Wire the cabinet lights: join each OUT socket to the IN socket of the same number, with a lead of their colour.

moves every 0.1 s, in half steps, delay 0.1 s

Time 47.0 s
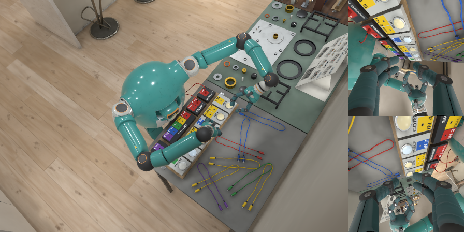C561 R508822403522579557428474564028t500477645i512522647m488523647e426794346 L539822429429565475546518413028t500523646i512478647m488478647e554786514

hold
hold
hold
hold
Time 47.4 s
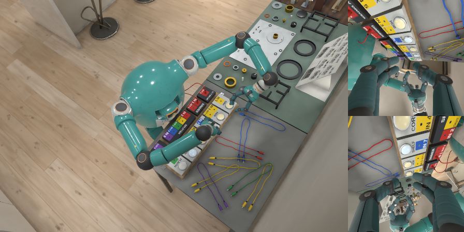C561 R508822404522579557427475564028t500477645i512522647m488523647e426794347 L538822429429565475546517413028t500523646i512478647m488478647e553786515

hold
hold
hold
hold
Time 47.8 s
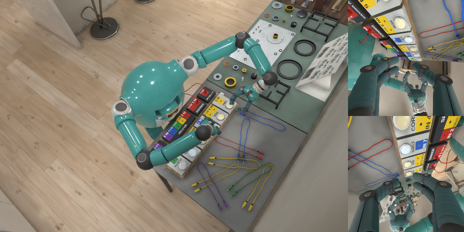C561 R508822404522579557427475564028t500477645i512522647m488523647e426794347 L538822429429565475546517413028t500523646i512478647m488478647e553785514

Rt500495500i500505500m500505500 L512504484498506492500
Rt500489500i500511500m500510500 L526510462495512483500
L545520435489520472500
L557526415486526462500
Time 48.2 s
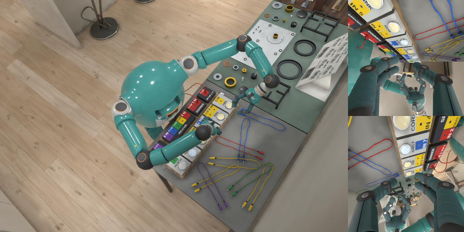C561 R508822404522579557427475564042t500470645i512529647m488529647e426794347 L542823424433571477542510410028t500523646i512478647m488478647e555787510

L564528404489530457500
L567528401490534455500e502506380
L567530401490536457500
L566534404492538456500
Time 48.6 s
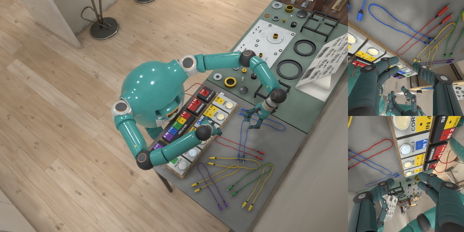C561 R508822404522579557427475564050t500466645i512533647m488532647e426794347 L557830403453587484519492402028t500523646i512478647m488478647e558791485

L559552410496542455500
L552570420500544454500
L539592439503544455500
L527602458504542459500
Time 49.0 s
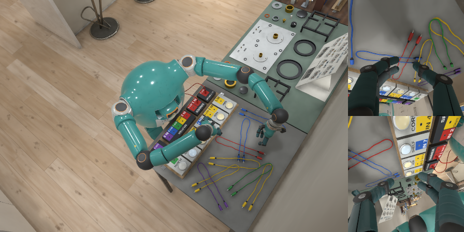C561 R508822404522579557427475564050t500466645i512533647m488532647e426794347 L570843385480598494484491402028t500523646i512478647m488478647e552793459

L517592476505534469500
L510568484503524478500
L504536492503512489500
L501510497501504496500
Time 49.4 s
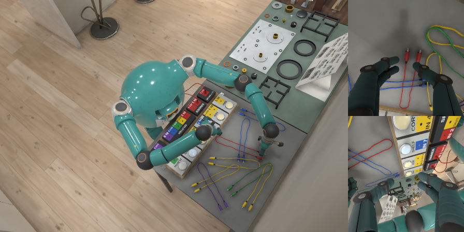C561 R508822404522579557427475564050t500466645i512533647m488532647e426794347 L573861380499600500461500408028t500523646i512478647m488478647e549799451

hold
L501500502
hold
hold
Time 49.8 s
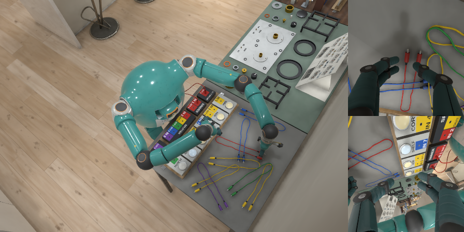C561 R508822404522579557427475564050t500466645i512533647m488532647e426794347 L573861380500600500460500408028t500523646i512478647m488478647e549800451

hold
L503520501500504500500
L505540503500508500500
L505546503500508500500
L505538503500506500500
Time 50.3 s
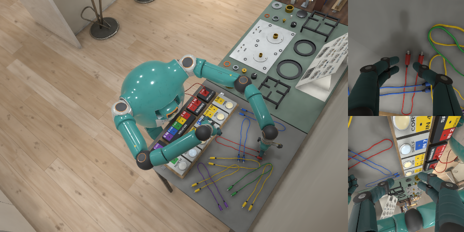C561 R508822404522579557427475564050t500466645i512533647m488532647e426794347 L574865380500600500457500409028t500523646i512478647m488478647e549802451

L501524497
L498512494
L498506494
Li500501500
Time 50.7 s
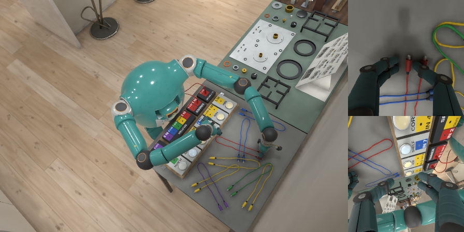C561 R508821404522579557427475564050t500466645i512533647m488532647e426794347 L574870380500600500455500411029t500523645i512477647m488478647e549805450

Li500502500
hold
Li500503500
hold
Lt500497500i500505500m500504500
L497506497t500496500i500505500m500505500
L496506495t500496500i500505500m500505500
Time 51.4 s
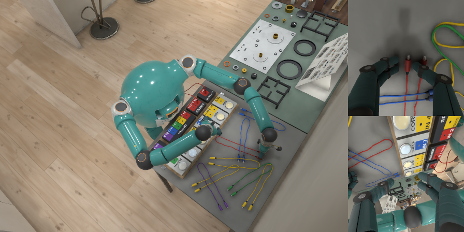C561 R508822404522579557427475564050t500466645i512533647m488532647e426794347 L574870380500600500455500411027t500522645i512478647m488478647e548805450

Lt500496500i500505500m500505500
Lt500496500i500505500m500505500
Lt500496500i500505500m500505500
Lt500496500i500505500m500505500
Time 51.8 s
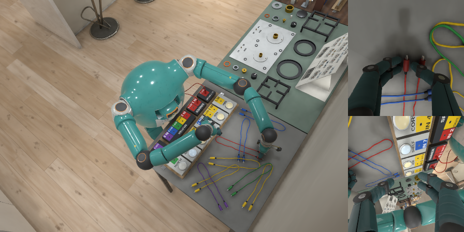C561 R508822404522579557427475564050t500466645i512533647m488532647e426794347 L574870379500600500455500411017t500518645i512483647m488484647e548805449

Lt500496500i500505500m500505500
Lt500496500i500505500m500505500
Lt500501500i500505500m500501500
Lt500498499i500501499m500502499
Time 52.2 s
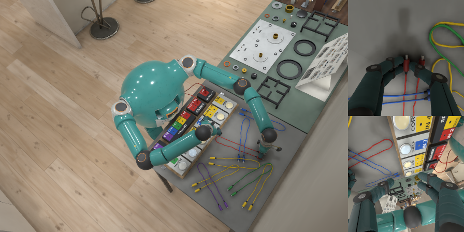C561 R508822404522579557427475564050t500466645i512533647m488532647e426794347 L574870379500600500455500411010t500515646i512488647m488488647e548805449

Lt500494497i500503498m500504498
Lt500490497i500505498m500506498
Lt500491497
L501506502i500505498m500506498
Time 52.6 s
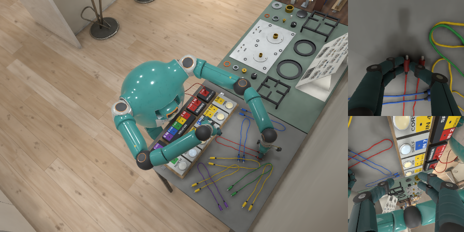C561 R508822404522579557427475564050t500466645i512533647m488532647e426794347 L574870379500600500455500411008t500514645i512488646m488489646e548805449

Rt500496500i500504500m500505500 L501502502t500490496i500507497m500507497
Rt500490500i500510500m500511500 L501486502500500500500t500485493i500511495m500511495
L499464503497502499500t500484493i500512495m500512495
L494438502486506490500
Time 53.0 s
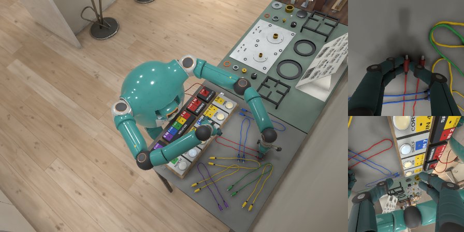C561 R508822404522579557427475564058t500462645i512537647m488537647e426794347 L574870379500600500455500411007t500513645i512489646m488489646e548804450

L489428504477508480500m500513495
L485418507468510472500
L481406506462514466500e526444597
L477392505458518461500
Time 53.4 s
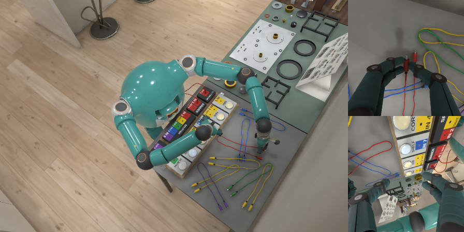C561 R508821404522579557427475564069t500456645i512542647m488543647e426794347 L572854380514598484449493414007t500513645i512489646m488489646e554796464

L475386506457518457500
L475386506458516455500
L477384505460514452500
L476386503460514452500
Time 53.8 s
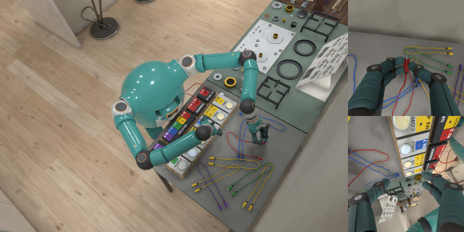C561 R508822404522579557427475564069t500456645i512543647m488543647e426794347 L568829380539578451435486425006t500513645i512489646m488490646e557785483

L478386503461512449500
L478388503461508449500
L478386503461506449500e497488522
L478386503464508453500e496488520
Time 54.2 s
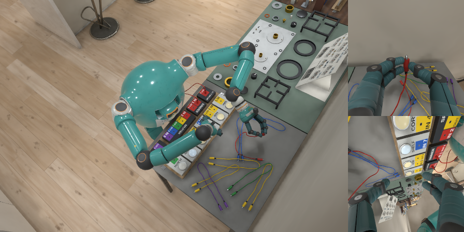C561 R508822404522579557427475564069t500456645i512543647m488543647e426794347 L563802380557541429425491435006t500513645i512489646m488490646e556782493

L473384502475518466500e492482528
L471384503486526481500e490476541
L472380505494532494500e483464545
L471388503499536498500
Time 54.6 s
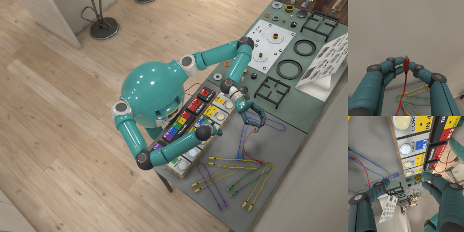C561 R508821404522579557427475564069t500456645i512543647m488543647e426794347 L557776381554511416416500446006t500513645i512489646m488490646e555778499

L470386503500538500500
R500504494499506496500 L470382503501538502500
R496512474496522489500 L471380503500538500500
R492522450493538479500 L473380502500538500500
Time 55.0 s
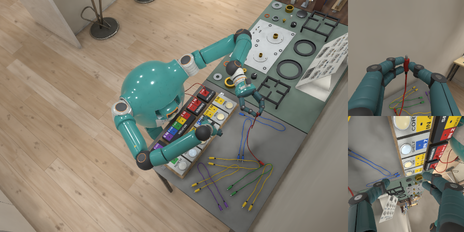C561 R508822403524579556428476565069t500456645i512543647m488543647e425794346 L550750382529511405404500471006t500513645i512489646m488490646e551771505

R490530434493548471500 L475380502500538500500
R488534430494554466500 L477380501500538500500
R490536430497554463500 L481384500497538499500e493472437
R491534433499552463500 L484394501497536499500e486466431
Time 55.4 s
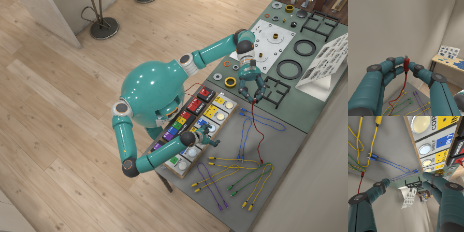C561 R507828390556573538452492587070t500456645i512543647m488543647e406797338 L544723382501511401400499499006t500513645i512489646m488490646e550766497

R491530440500546466500 L490416501498526501500
R494522454500536473500 L494444500498516501500
R498510475500520485500 L498472501498508501500
R502502493 L501494502500502500500
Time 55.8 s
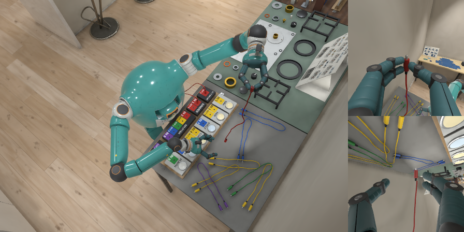C561 R506834376581556514483500599070t500456645i512543647m488543647e390805336 L541705382481510402402500519006t500513645i512489646m488490646e547759485

R501500497499500498500
hold
hold
hold
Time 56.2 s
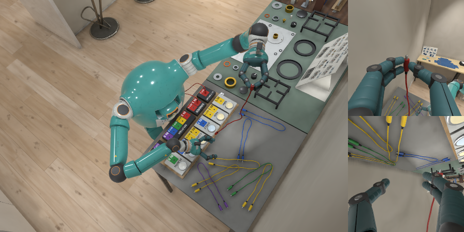C561 R506834375583554512485500599070t500456645i512543647m488543647e389806336 L541704382480510403402500520006t500513645i512489646m488490646e547759484

L502500499
hold
hold
hold
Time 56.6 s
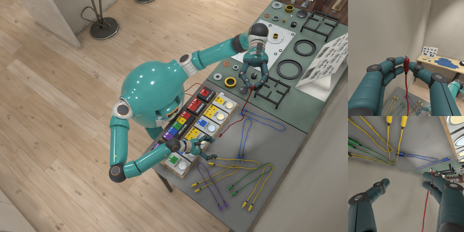C561 R506834375583554512485500599070t500456645i512543647m488543647e389806336 L541704382480510402402500520006t500513645i512489646m488490646e547759484

hold
hold
hold
hold
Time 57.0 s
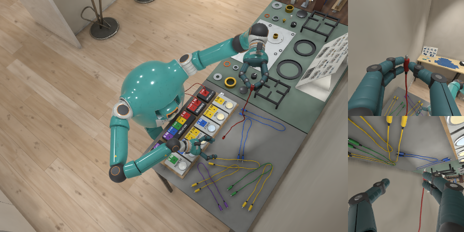C561 R506834375583554512485500599070t500456645i512543647m488543647e389806336 L541704382480510402402500520006t500513645i512489646m488490646e547759484

hold
hold
hold
hold
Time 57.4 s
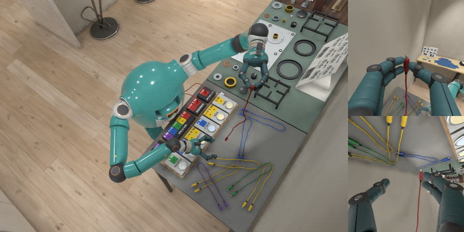C561 R506834375583554512485500599070t500456645i512543647m488543647e389806336 L541704382480510402402500520006t500513645i512489646m488490646e547759484

hold
hold
hold
Lm500514494
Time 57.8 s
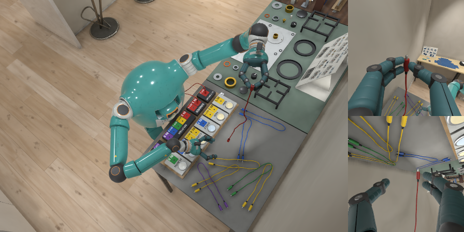C561 R506834375583554512485500599070t500456645i512543647m488543647e389806336 L541704382480510402402500520006t500513645i512489646m488490646e547759484

hold
hold
hold
hold
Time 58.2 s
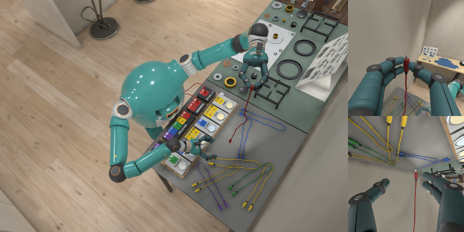C561 R506834375583554512485500599070t500456645i512543647m488543647e389806336 L541704382480510402402500520006t500513645i512489646m488490646e547759484

hold
hold
hold
hold
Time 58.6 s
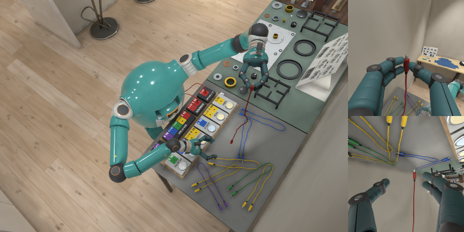C561 R506834375583554512485500599070t500456645i512543647m488543647e389806336 L541704382480510402402500520006t500513645i512489646m488490646e547759484

hold
hold
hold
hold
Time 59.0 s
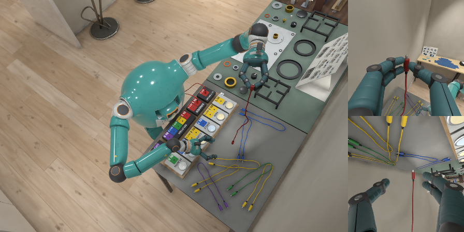C561 R506834375583554512485500599070t500456645i512543647m488543647e389806336 L541704382480510402402500520006t500513645i512489646m488490646e547759484

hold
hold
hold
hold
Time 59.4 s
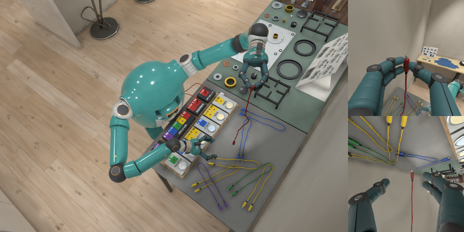C561 R506834375583554512485500599070t500456645i512543647m488543647e389806336 L541704382480510402402500520006t500513645i512489646m488490646e547759484

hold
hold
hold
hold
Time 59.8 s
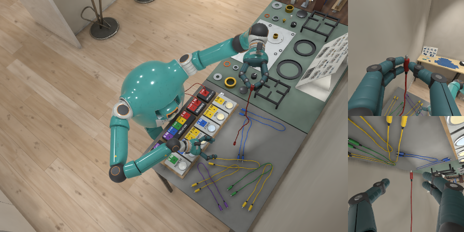C561 R506834375583554512485500599070t500456645i512543647m488543647e389806336 L541704382480510402402500520006t500513645i512489646m488490646e547759484

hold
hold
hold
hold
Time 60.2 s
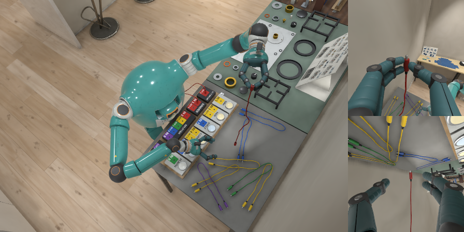C561 R506834375583554512485500599070t500456645i512543647m488543647e389806336 L541704382480510402402500520006t500513645i512489646m488490646e547759484

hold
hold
R523506505501500502500t500503500i500498500m500498500
R550512511t500511500i500489500m500489500
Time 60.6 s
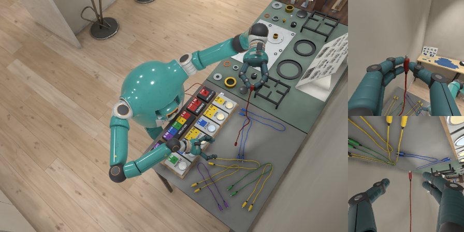C561 R506834375583554512485500599070t500456645i512543647m488543647e389806336 L541704382480510402402500520006t500513645i512489646m488490646e547759484

R575516518499500504500t500512500i500488500m500488500
R588520520499500504500t500512500i500488500m500488500e594506518
R579516519t500502500i500498500m500498500
R557512513501500502500t500508499i500494499m500494499
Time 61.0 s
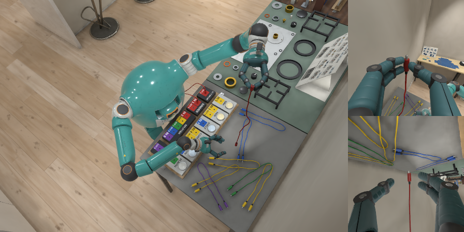C561 R521838379581557513485500599047t500468645i512532647m488532647e406808338 L541704382480510402402500520006t500513645i512489646m488490646e547759484

R530506507t500501500i500499500m500498500
Rt500507499i500494499m500493499
Rt500501500i500498500m500497500
Rt500505499i500496499m500496499
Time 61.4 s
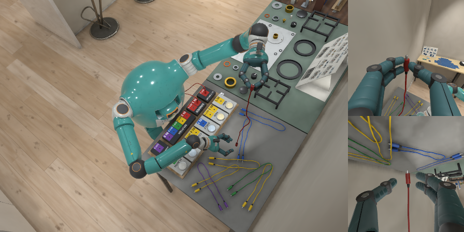C561 R529839381581557513485499599038t500473645i512528646m488528647e413809341 L541704382480510402402500520006t500513645i512489646m488490646e547759484

Rt500499500i500500501m500500501
Rt500498501m500501501
Rm500501500
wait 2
R516502503497502499500t500505500i500494500m500495500
